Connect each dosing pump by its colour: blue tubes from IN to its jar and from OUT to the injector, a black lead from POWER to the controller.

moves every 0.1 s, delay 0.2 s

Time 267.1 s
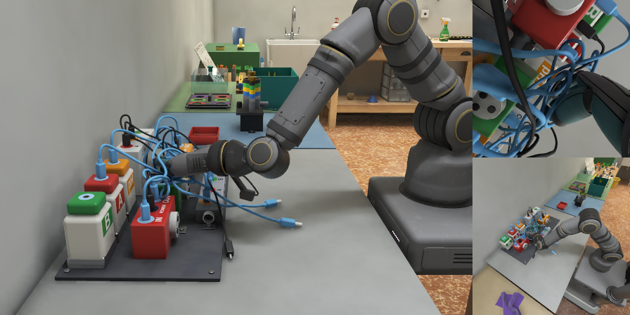C519 R471569457452519586413499452003t514536601i517549603m503555604e567501451

R512491477
R509494483i500503501m500501501
R505496491
Rt500494500i501503500m500501500
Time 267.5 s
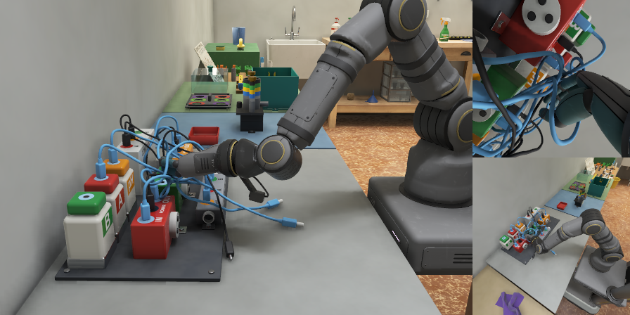C519 R475566449452519586413499451014t513528604i517554605m503556605e569499450

Rm500501500
Ri500503500
Ri500502500
hold
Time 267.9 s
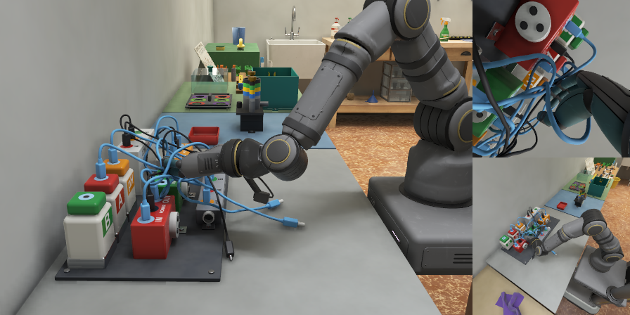C519 R476566448452519586413499452021t513523604i518556605m503556605e569499449

Rt500500501
R500499500499500499500i500500501m500498500
R500496500494501497500t500504500i500496500m500495500
R502492499487502493500t500505500
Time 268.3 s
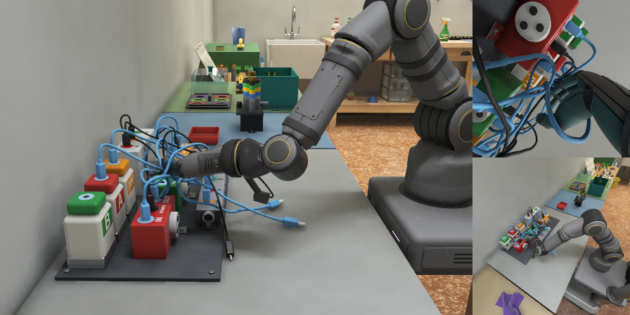C519 R476566448452519586412499452022t513522604i518557605m503557605e569499449

R503488499482502491500t500505500i500494500m500495500
R504486499478502489500t500504500
R504485499477502489500t500503499i500498499
R503485498477502488500t500501500i500498500
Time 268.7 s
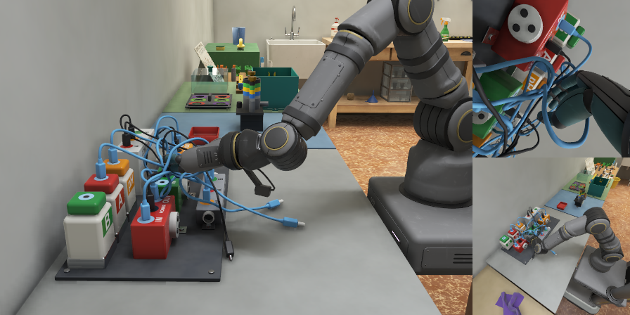C519 R477564447455532583412499453013t513526605i518552605m503551605e573495453

R503485498477502488500t500503499i500497499
R503485499477502488500t501508498i500494499m500498499
R503485499477503489500t500500501i500500501m500501500
R503486499477503489500t500498501i500502501
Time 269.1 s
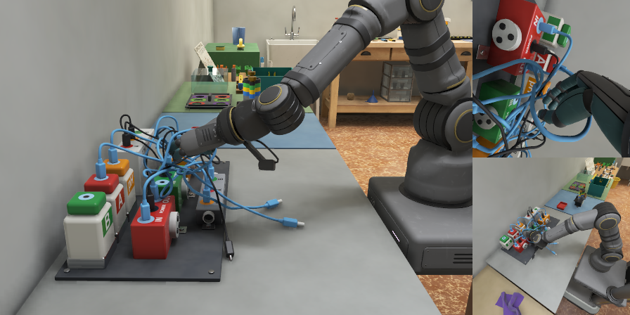C519 R479561447463557574410500456008t513529604i518549605m503550605e579491457

R503486499477503489500
R503486499477502489500m500501501
R502489499482501492500
hold
